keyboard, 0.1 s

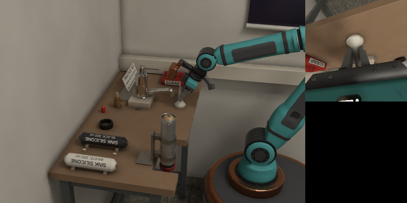R 128 846 1578, -46 88 12, -25 0 -97, 19. Camera 891, 0 48 88, 100 0 0

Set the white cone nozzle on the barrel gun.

> d1 r4 s1 x7
